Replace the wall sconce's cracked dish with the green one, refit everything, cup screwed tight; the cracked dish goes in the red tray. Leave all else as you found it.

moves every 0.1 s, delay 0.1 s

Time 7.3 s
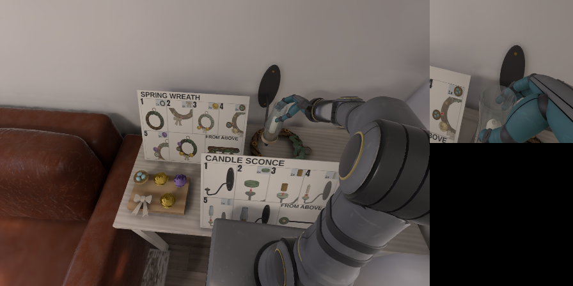C555 R554622366440579513520500598041t513512605i518566606m504565605e548546275

Ri500494500
Rt500504499i500498499m500498499
Rt500512499i500496499m500496499
Rt501517498i500493499m500495499
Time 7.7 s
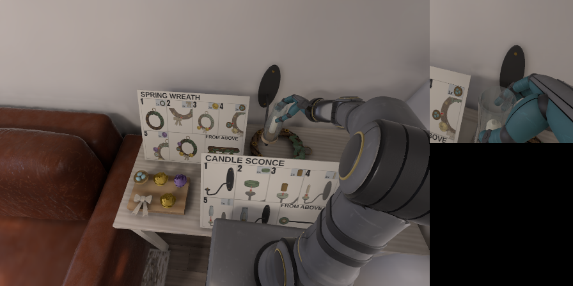C555 R554622366440579513520500598039t513511604i518563605m504564605e548546275

Ri500492499
Ri500491499m500494499
Ri499491498
hold
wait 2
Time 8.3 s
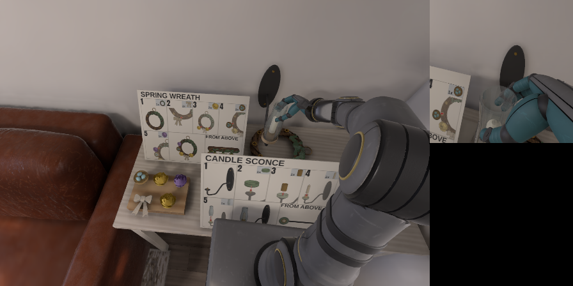C555 R554622366440579513520500598037t513513605i517562605m503564605e548546275

hold
R501499501
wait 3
R500487500
R500474500
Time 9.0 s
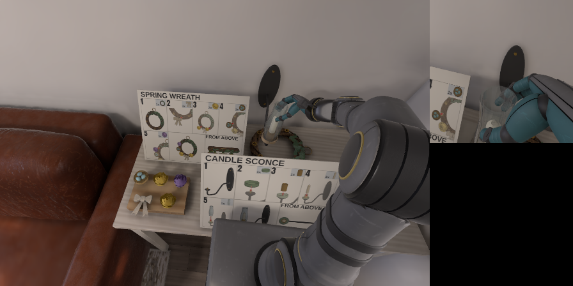C555 R554621366440579513520500598037t513513605i517562605m503563605e548546275

R500463500
R501460500
R501458501
R501458501
